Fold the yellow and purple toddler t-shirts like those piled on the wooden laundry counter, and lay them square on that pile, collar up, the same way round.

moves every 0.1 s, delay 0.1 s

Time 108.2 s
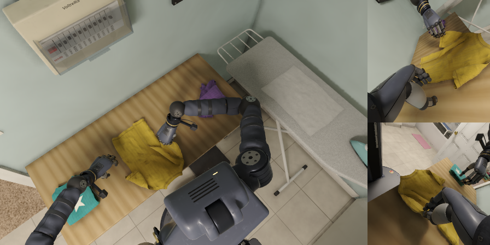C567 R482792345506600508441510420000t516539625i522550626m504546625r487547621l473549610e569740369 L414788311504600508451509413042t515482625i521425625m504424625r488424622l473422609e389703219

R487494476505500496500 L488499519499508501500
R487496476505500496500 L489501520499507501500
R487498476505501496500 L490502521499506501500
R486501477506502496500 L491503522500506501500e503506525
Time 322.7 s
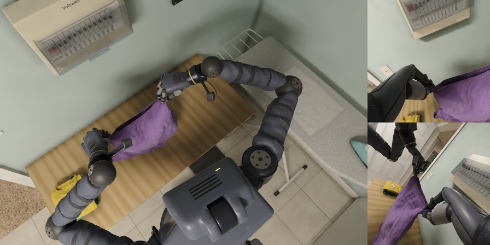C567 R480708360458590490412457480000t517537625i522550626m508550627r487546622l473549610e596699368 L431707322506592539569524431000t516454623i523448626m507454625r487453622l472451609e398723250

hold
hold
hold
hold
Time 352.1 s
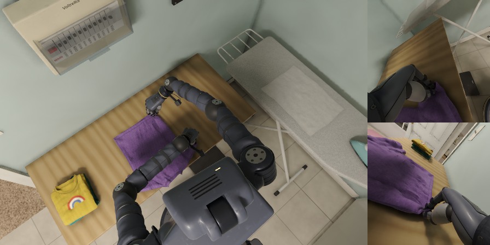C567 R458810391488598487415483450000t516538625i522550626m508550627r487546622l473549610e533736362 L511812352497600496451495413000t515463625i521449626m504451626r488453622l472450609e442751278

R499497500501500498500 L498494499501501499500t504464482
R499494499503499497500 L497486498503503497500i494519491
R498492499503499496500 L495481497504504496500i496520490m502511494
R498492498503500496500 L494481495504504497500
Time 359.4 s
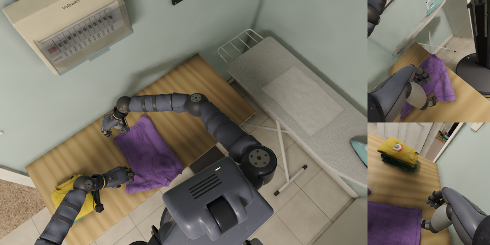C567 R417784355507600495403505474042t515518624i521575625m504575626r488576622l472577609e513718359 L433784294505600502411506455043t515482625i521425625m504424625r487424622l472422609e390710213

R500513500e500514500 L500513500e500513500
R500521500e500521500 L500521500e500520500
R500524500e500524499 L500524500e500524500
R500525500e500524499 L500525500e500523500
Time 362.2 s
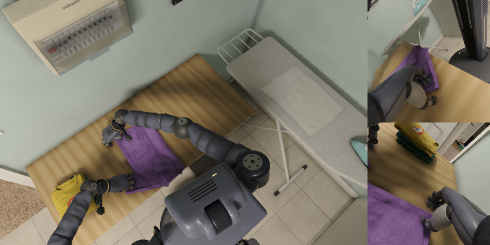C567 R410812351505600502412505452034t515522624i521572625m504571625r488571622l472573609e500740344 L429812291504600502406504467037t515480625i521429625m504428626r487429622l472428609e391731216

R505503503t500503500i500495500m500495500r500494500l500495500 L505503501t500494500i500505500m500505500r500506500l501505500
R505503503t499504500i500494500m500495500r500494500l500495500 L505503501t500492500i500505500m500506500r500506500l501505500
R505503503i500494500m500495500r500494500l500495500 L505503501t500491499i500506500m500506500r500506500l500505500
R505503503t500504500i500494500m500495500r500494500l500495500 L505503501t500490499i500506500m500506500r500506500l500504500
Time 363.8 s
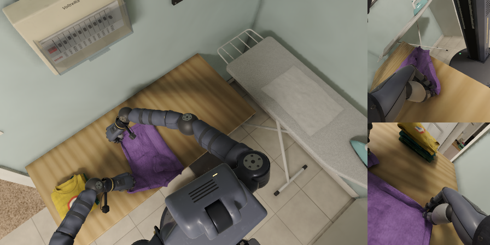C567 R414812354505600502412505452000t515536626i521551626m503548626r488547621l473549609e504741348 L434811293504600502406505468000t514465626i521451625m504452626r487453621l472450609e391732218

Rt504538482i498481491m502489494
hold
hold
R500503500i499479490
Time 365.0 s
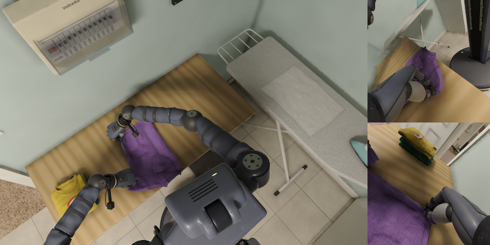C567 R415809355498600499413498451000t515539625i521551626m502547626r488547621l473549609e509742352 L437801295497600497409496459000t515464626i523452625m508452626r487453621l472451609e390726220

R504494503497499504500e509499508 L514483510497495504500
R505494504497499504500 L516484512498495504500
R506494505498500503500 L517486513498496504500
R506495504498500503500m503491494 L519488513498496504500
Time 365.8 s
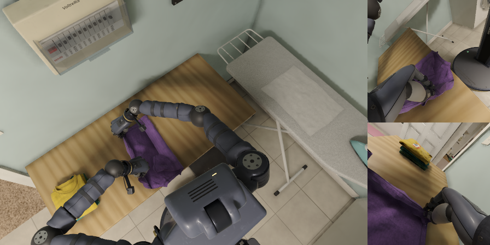C567 R419804358488599493414486450000t515540625i521551626m502547625r488547621l473549609e518743358 L451790306487598488417483447000t515464626i523452625m508452626r487453621l472451609e390721237

R507498504498499504500 L521496516498495504500
R507499505498499503500 L521498516498495504500
R506499505498499503500 L521500515498495504500
R506500505498499503500 L520503515497495503500
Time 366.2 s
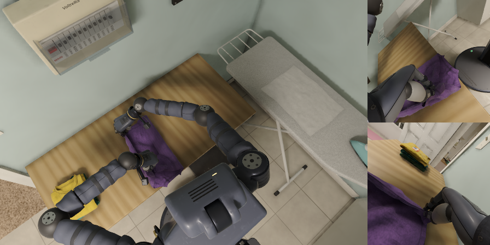C567 R422803360483598490416480450000t515540625i521551626m502547625r488547621l473549609e522745360 L460789312483597483422476442000t515464626i523452625m508452626r487453621l472451609e393719252

R506501504498500503500 L519505514497495503500
R506502504498500503500 L518507513498495504500
R506502504498499504500 L517509512498495504500
R505503504498499504500 L516510512498495504500
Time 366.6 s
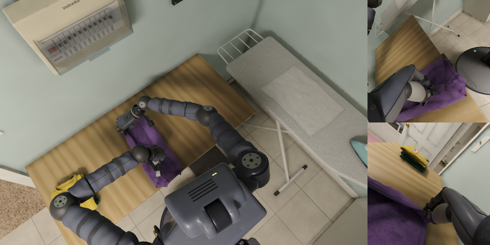C567 R424804362479597487417475450000t515540625i521551626m502547625r488547621l473549609e526747360 L468791318479595478428469437000t515464626i523452625m508452626r487453621l472451609e399721264

R504504503498500503500 L514512511498496504500e516503523
R504504503498500503500 L512514509498496504500e515503520
R504505503498499503500 L511515508498495503500
R503506502498499503500 L509516507498495503500
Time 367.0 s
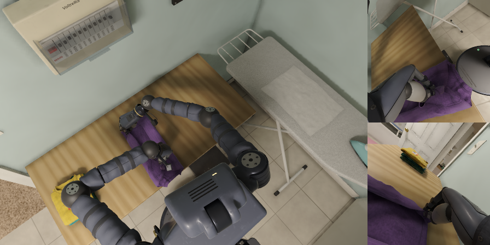C567 R426805363474595484419469450000t515540625i521551626m502547625r488547621l473549609e528750360 L474797323475593473435463434000t515464626i523452625m508452626r487453621l472451609e406723274

R502506500498499504500 L507517505497495504500
R501506501498499504500 L504518503497495504500
R501506500498500503500 L503517502498496503500
L501510501499498502500
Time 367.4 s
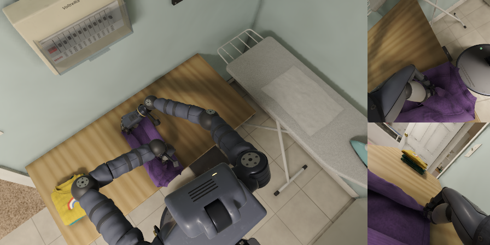C567 R426808364469593480422463450000t515540625i521551626m502547625r488547621l473549609e528753358 L476804325473590467442457431000t515464626i523452625m508452626r487453621l472451609e412727280

hold
L500500500
hold
R501500501 L501500500
R503501502 L502500501
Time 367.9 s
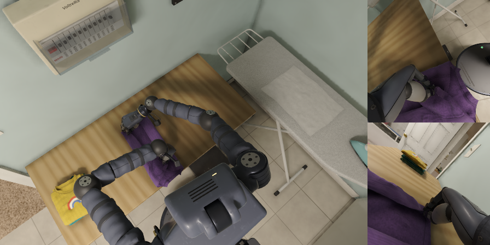C567 R426808364468593480422463450000t515540625i521551626m502547625r488547621l473549609e528754358 L477806325472590466443456431000t515464626i523452625m508452626r487453621l472451609e413728281

R504501503 L504501503
R505501504 L505502504
R505501504 L505502504
L503501502
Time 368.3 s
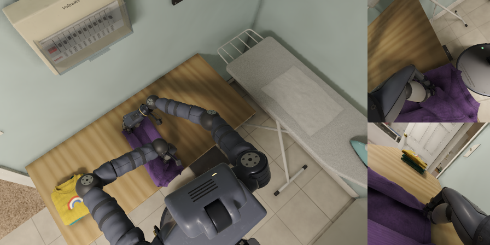C567 R428809365468593480422463450000t515540625i521551626m502547625r488547621l473549609e529754358 L478806326472590466443456431000t515464626i523452625m508452626r487453621l472451609e414729282

hold
hold
hold
hold
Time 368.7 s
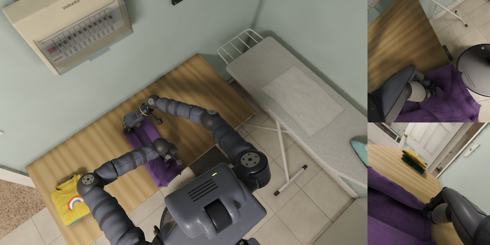C567 R429809365468593480422463450000t515540625i521551626m502547625r488547621l473549609e530754358 L479806326472590466443456431000t515464626i523452625m508452626r487453621l472451609e415729283

R501499501501500499500t504529486i499485493m502494496r499504501l498503501 L501499501501499499500t504468485i497513494m497507495r500497501l499497501
R502498501501501497500t502507496i500504500m501509500r498513502l497514502 L502498502503499498500t502489495i498496500m497494499r500488502l498487502
R503498502502501496500t501483500i502518501m500524502r498525501l499527500 L503498502503499498500t501513499i500480501m498480500r500478501l499475501
R503499503502501497500t502475501i503524500m501523501r500525500 L504499502503499497500t502522500i501474500m499473500r500477500l501475499
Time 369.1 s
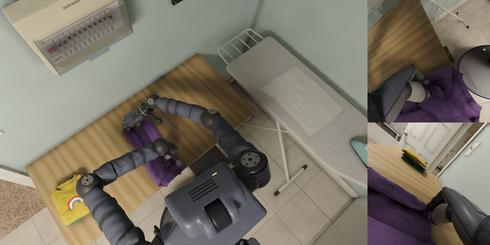C567 R429809366471594481420465451000t514541624i518555626m502553625r486555623l470557611e530753359 L479806327474591468443459429000t513462624i520448626m505448625r487445623l471443611e415729282

R503499503502501497500t500473501i502522499m502516499l502513499 L504498502503500497500t501526500i501475499m499478499r501485499
R503498502502501496500t500487500i501512499m502511499r502509499l502508499 L504498502503500498500t500513500i500487499m499488499r500491499l502492499
R503497502502501496500t500497499 L504497503504499498500t500503500i500496500r500494499
R503498502502502497500m500504500 L504497503504499497500
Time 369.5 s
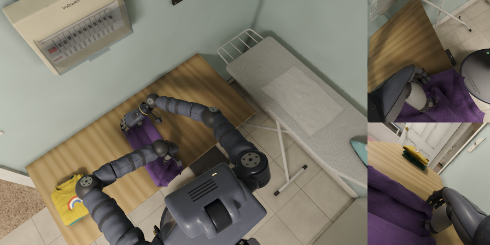C567 R431808367476596485418471451046t515515624i521578625m504575625r487577622l472578610e531751361 L481805328477593472442464427048t515485624i521422625m504423625r488425622l472421609e414730281

R504497503502502497500 L504496503503499497500t500499500r500498500
R504496503502501497500i499500500 L504495503503499498500
R504495504502501497500e503490507 L505494504503500498500
R504493505502501496500 L504492505503500497500
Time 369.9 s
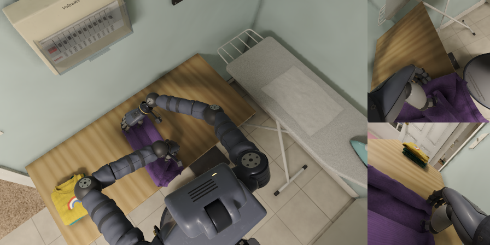C567 R432807369480597488416477452046t515517624i521578625m504577625r488578622l473580609e533749362 L483804330481595476442470424046t515484624i521422626m504422625r487422622l473420609e413730280

R505490506502501496500 L503489506503499497500e498494500
R506487505502502496500 L501486507503498498500
R507486506501507497500 L495483507503494498500
R507487507500511497500 L487481507503489497500
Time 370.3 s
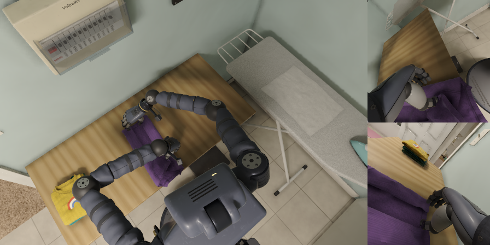C567 R435802371485599492413483454046t515516624i521578625m504577625r488578622l473580609e535744366 L484798333485597481443476422046t515484624i521422626m504422625r487422622l473420609e412728280

R507488507499513496500 L481481508503487496500
R506489507499514496500 L479482509503487496500
R506491507499514496500 L478486509503487497500
R506492507499514496500 L477490510503487497500
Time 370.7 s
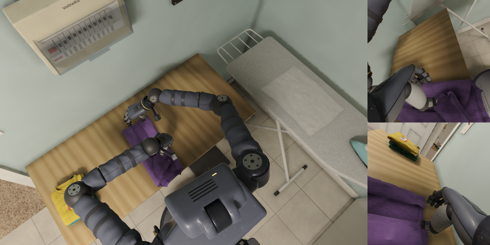C567 R438797374489599493405487472046t515516624i521578625m504577625r488578622l473580609e541739370 L476791336494598483457482411046t515484624i521422626m504422625r487422622l473420609e407726274

R506494506499513496500 L474495510503487497500
R505496506499513496500 L471499511503486497500
R504498506499514497500e504488505 L468501511502486498500e491499486
R504499507498514498500 L465500512502487498500
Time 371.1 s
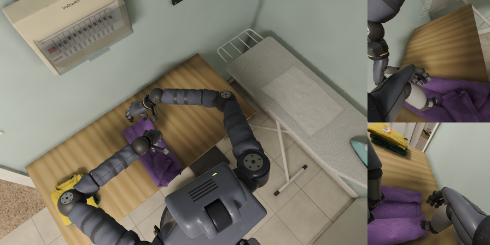C567 R440795377493600494401493492046t515516624i521578625m504577625r488578622l473580609e544735372 L465789341502599487476488404046t515484624i521422626m504422625r487422622l473420609e402726268

R505500506497514498500 L462499513502487498500
R505501505497514497500 L462500514502486498500
R504500505498514497500 L463500515502486498500
R503500506498514498500 L464501516502487497500
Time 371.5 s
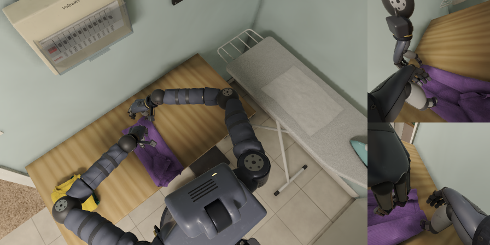C567 R442795380495600491401497514046t515516624i521578625m504577625r488578622l473580609e546731373 L449789347507599490496491401046t515484624i521422626m504422625r487422622l473420609e399726262

R503500506497514498500 L466501519502487497500e499500498
R504501506497514498500 L467504522502486498500e502500504
R503501506498514498500 L469507524502487499500
R503502505498513498500 L471512524501488499500
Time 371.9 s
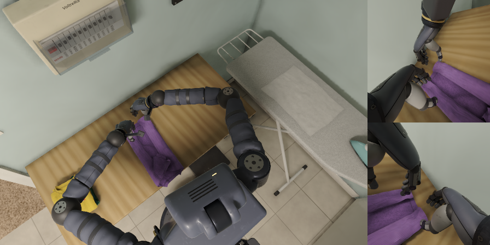C567 R444796382496599488406500534046t515516624i521578625m504577625r488578622l473580609e547730374 L434790356513599495515493401046t515484624i521422626m504422625r487422622l473420609e399727261

R502502504497513498500 L473515524501488499500
R502502504497513498500 L475516523502489499500
R501501502499508498500 L485510515501493500500
R501500500500503499500
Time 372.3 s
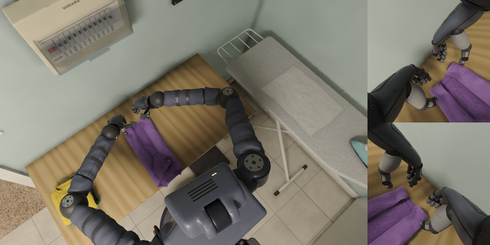C567 R445796384497599485414505551046t515516624i521578625m504577625r488578622l473580609e546730374 L423796366515599499531494405046t515484624i521422626m504422625r487422622l473420609e402731266

hold
hold
R500500500
hold
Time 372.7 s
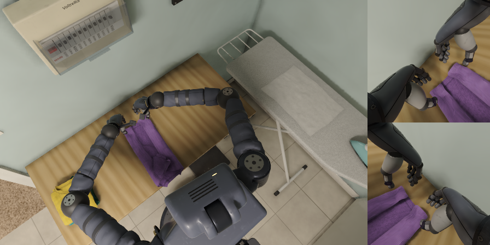C567 R445796384497599486415505552046t515516624i521578625m504577625r488578622l473580609e546730374 L423796366515599499532494405046t515484624i521422626m504422625r487422622l473420609e403732267

hold
R500500500 L500500501
R500500500
L501500500
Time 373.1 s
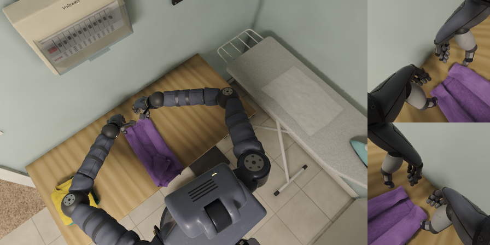C567 R445796384497599486415505552046t515516624i521578625m504577625r488578622l473580609e546730374 L423796367515599499532494405046t515484624i521422626m504422625r487422622l473420609e403732267

hold
hold
R499507501500501500500 L499507503500501500500
R499515502500503500500e495504498 L498513507500503500500
R499518502500504500500 L498517507500504500500
